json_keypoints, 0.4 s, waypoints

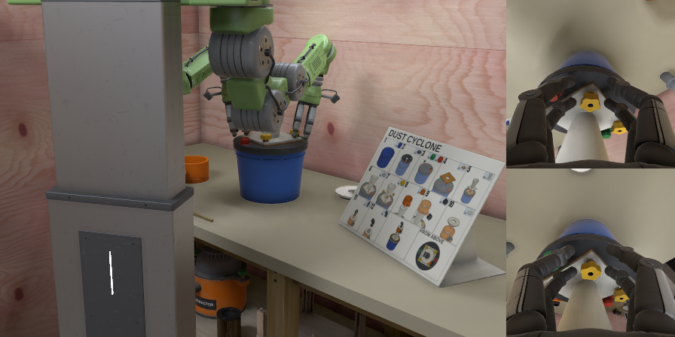R 624 -225 209, -5 20 -98, -98 -21 1, 43, tips 18 -30 147, 18 29 146, -18 30 147, -18 -30 147. L 608 -37 210, 5 -20 -98, 98 20 1, 43, tips 18 29 147, 18 -29 147, -18 -29 147, -18 29 147. Base. Camera -1178 -579 594, 93 26 -27, 27 -96 0
{"right": {"points": [629.9, -249.5, 326.7, 654.4, -218.4, 209.2, 593.1, -231.7, 209.6], "thumb": [18.2, -29.5, 146.8], "index": [18.4, 29.2, 146.5], "middle": [-18.4, 29.5, 146.9], "ring": [-18.4, -29.5, 146.7]}, "left": {"points": [601.7, -13.1, 327.3, 638.3, -30.7, 210.2, 576.7, -43.2, 209.6], "thumb": [18.5, 29.5, 146.9], "index": [18.4, -29.3, 146.5], "middle": [-18.4, -29.5, 146.7], "ring": [-18.4, 29.3, 146.6]}, "base": [0.0, 0.0, 0.000]}

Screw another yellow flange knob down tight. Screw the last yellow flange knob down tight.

{"right": {"points": [640.7, -245.3, 327.1, 646.4, -213.7, 209.7, 610.6, -232.6, 209.8], "thumb": [18.2, -16.0, 144.4], "index": [18.4, 12.8, 143.0], "middle": [-18.4, 11.8, 143.5], "ring": [-18.4, -12.8, 143.2]}, "left": {"points": [591.7, -16.0, 326.8, 621.0, -29.4, 209.5, 584.8, -47.1, 209.4], "thumb": [18.5, 15.6, 144.4], "index": [18.4, -12.9, 143.1], "middle": [-18.4, -12.8, 143.2], "ring": [-18.4, 13.0, 143.2]}, "base": [-0.1, -0.1, 0.000]}
